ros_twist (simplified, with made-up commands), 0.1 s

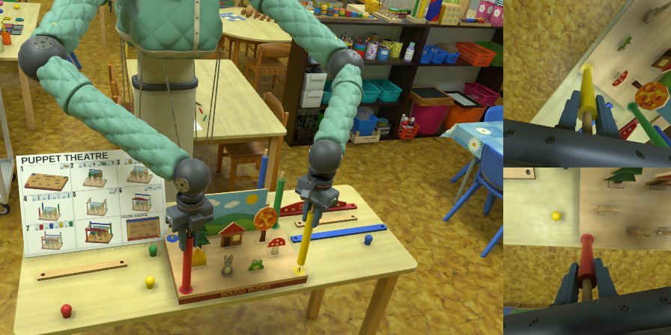R 930 -151 204, -1 0 -100, -23 97 0, 23. L 943 194 232, 0 0 -100, -91 -42 0, 23. Camera 1790 -391 1006, -77 35 -53, 35 93 11

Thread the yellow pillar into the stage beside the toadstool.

right_twist: {linear: {x: 0.000, y: 0.000, z: 0.000}, angular: {x: 0.00, y: 0.00, z: 0.00}}
right_gripper: {position: 0.000}
left_twist: {linear: {x: -0.001, y: -0.003, z: -0.015}, angular: {x: 0.00, y: 0.00, z: 0.00}}
left_gripper: {position: 0.000}
